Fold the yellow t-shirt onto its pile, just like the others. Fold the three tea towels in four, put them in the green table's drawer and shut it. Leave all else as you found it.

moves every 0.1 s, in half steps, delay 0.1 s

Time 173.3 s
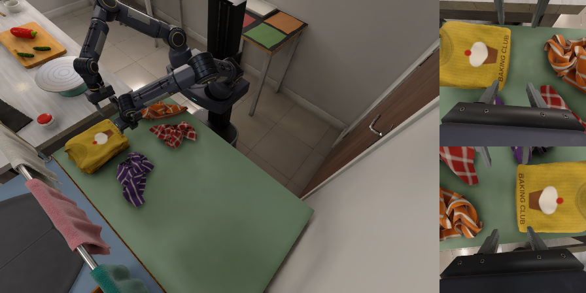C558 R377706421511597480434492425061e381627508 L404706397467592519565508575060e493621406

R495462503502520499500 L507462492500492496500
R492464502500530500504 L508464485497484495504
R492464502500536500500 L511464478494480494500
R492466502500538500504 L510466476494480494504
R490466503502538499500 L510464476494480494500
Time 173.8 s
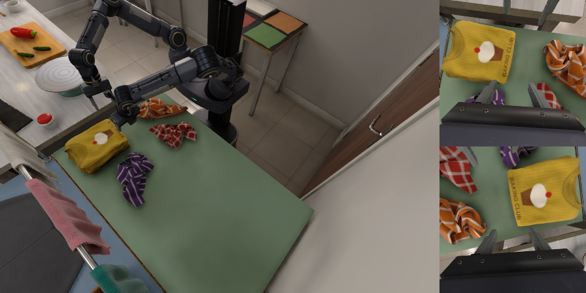C558 R375697421507598479419493442073e385622509 L405697394469594514557507582072e494617410

R490466503503538501504 L512468475496480493504
R489466501501538502500 L511466478496480493500
R489466501501538502504 L513466477494480494504
R490466503500536500500 L511464478494480494500
R492468502500534500500e508492498 L511468478494482494500
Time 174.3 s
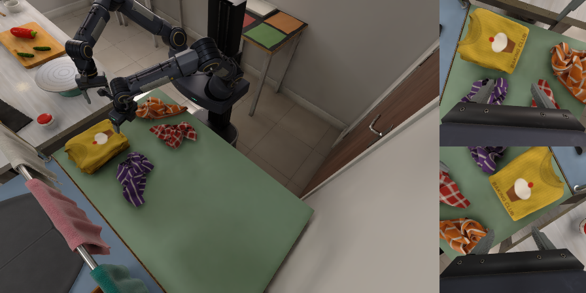C558 R372688421499598479404493472080e389616509 L408688388473596505542508590080e495613414

R495480503500522500500 L507480487497488495500
L504492495499496498500
hold
hold
hold
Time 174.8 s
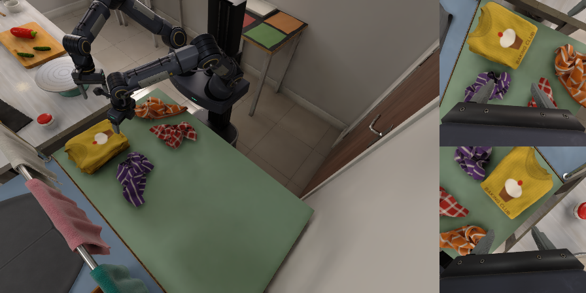C558 R371685422497598480401493485080e390616509 L409685385475597501536508593080e494612415

L501498502
R518510499502506499492 L516496500501498502497
R549530494505518497500 L543494495
R574546490510526497484 L565492490502496504500
R585554488512528496500 L575490487505496504500
R581552490509528495492 L572490486505496504500
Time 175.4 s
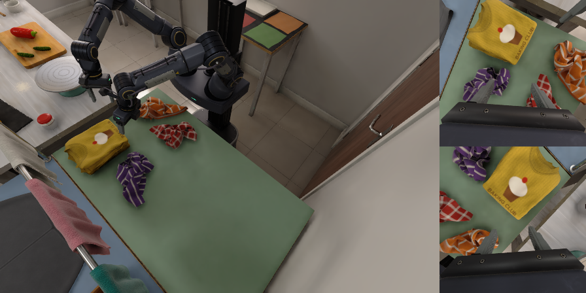C558 R381692420496599485400496498064e393615504 L418684384473596502534508594077e504608415

R579552491509528495500 L569492488505496504497
R582554492509530495493 L571492489503496505495
R581554490509530495500 L571492489505496504500
R579552491509528495492 L571490489505496504500
R579554491511528494500 L569490490505494504500
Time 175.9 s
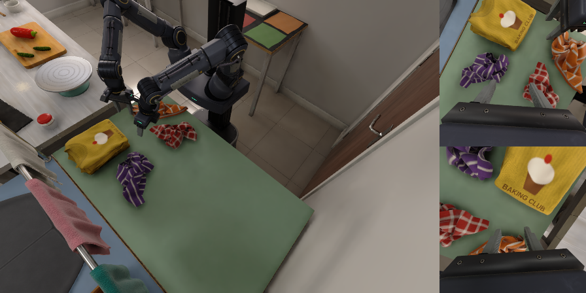C558 R402706417497600494403499523043e399617492 L436682380469595504530505595072e519604418

R578558492509526495496 L571490489503494505496
R575560491505520497500 L569490490502496504500
R569564492504512498500e516530450 L569490490504496503500
R564570493 L569490490505496504500
R547564495 L571492489505496504496
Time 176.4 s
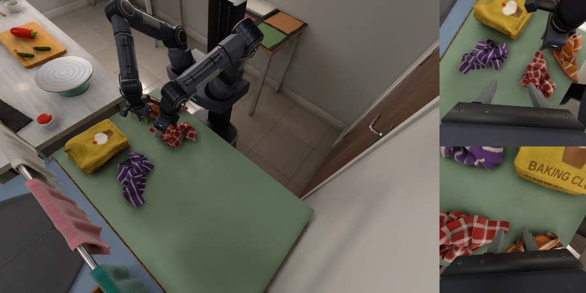C558 R421722415500600500408500539037e405623478 L454680377465593506525504597068e531600423

R524544498 L571492489505496504500
R504528500 L569490490504496503500
R500522500 L569490490502496504500
R500522500 L569490490503494505496
R501522502 L569492490505494504500
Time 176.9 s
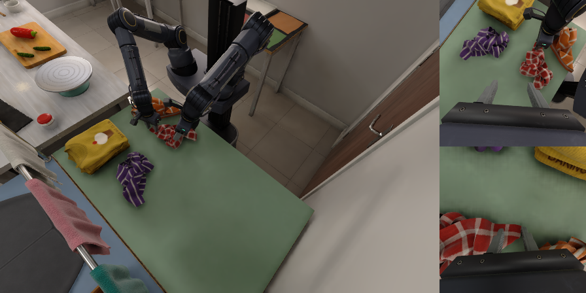C558 R425732414500600500408500539037e406628474 L472678373461592507522502598060e539598430

R499518503 L555492493504496503500
R499510503500500500497 L529494498
hold
R499504503500500500500 L499500503
hold
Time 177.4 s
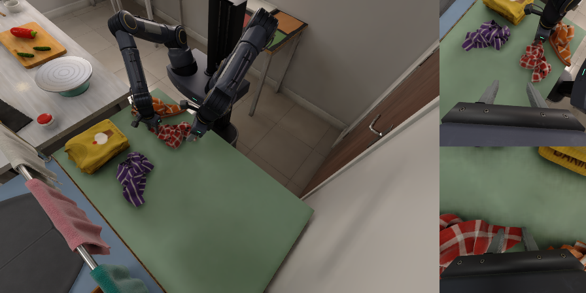C558 R425735414500600500408500539035e406629473 L481677372459591508519500598060e541598432

hold
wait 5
R499504503500500500496
R501504502500500500490
R503504501
R505504502499500503490 L499498503
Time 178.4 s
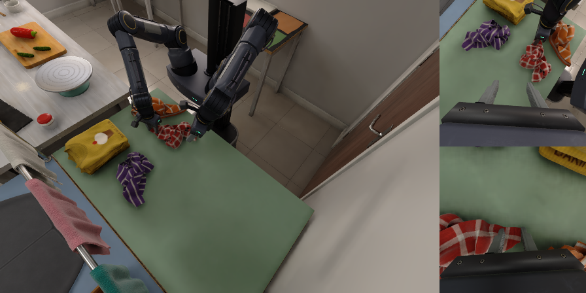C558 R426735413501600500408501539025e406629473 L481677372459591508519500598060e541598432

R505502502499500503494
R505504502500500500490
R504504500
R505504502500500500494
hold
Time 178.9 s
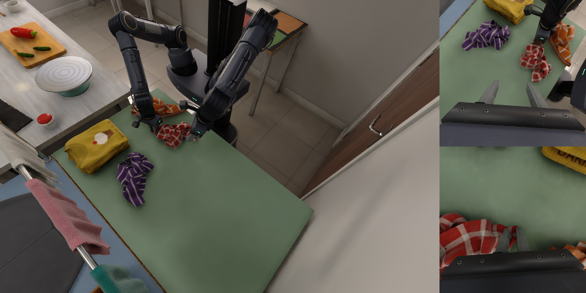C558 R427735413500600500408500539007e407629472 L480677372459591508519500598060e541598432

R505502502500500500495
R507502501 L500498504
hold
R505502502
hold
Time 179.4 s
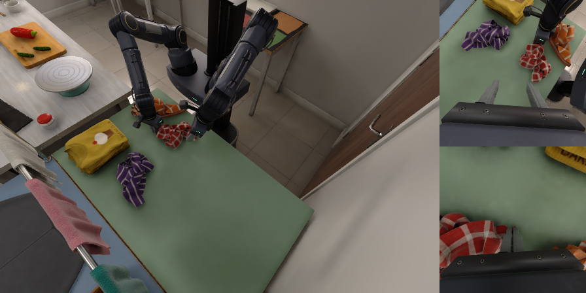C558 R428735413500600500408500539002e407629472 L480677372459591508519500598060e541598432

hold
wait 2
R508468502500492500500 L494494506503504505500
R514432501500482500500 L489490506503506510500
R516408500500478500500 L489488508503508510500
R516404500500478500500 L489488508503508510503
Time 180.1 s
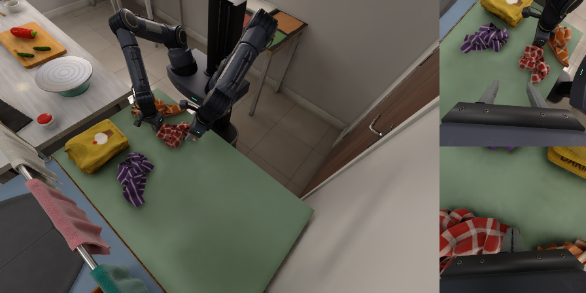C558 R430727412500600500405500532002e408624475 L479676373455589511522499598060e541598432

R514406501497478499500e499468532 L487490509506508511500
R513408502495476498500e494470535 L487490509506508511500
R508410502489474497500 L487488509506510511500
R506408499484472495500 L487488509506508511500
R504408500480472493500 L487490509504508512500
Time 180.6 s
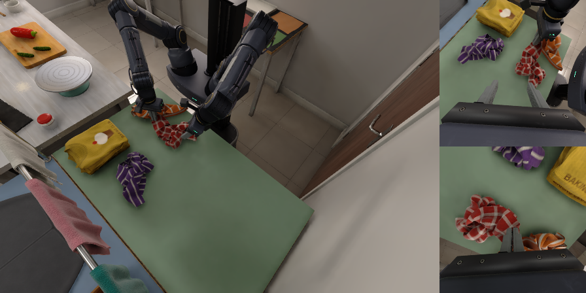C558 R433703412502600494401503512002e407615486 L476673374449584519530497595063e541599429

R504406500477472492500 L487490509504508512500
R503408501478472494500 L487488509503508510500
R504406503478470494500 L489488508505508509500
R504408503480470493500 L490488510506508511500
R503404501477470492500 L489490508506508511503
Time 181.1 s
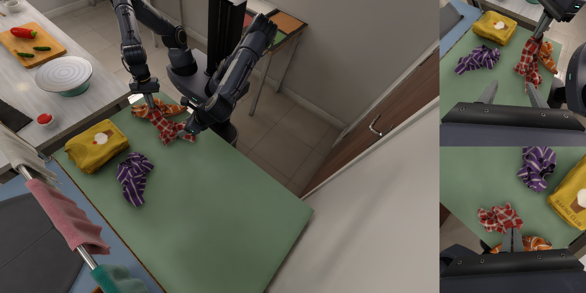C558 R434680412512597477402509485002e404608500 L473671376443578526537496593063e541600427

R504404500477472492500e482496539 L487490509506508511500
R505406502480472493500 L487488509504508512500
R504406503480472493500 L488488511504510512500
R502406504478472494500 L489488508505508509500
R499408503479476491500 L490490507505508509500
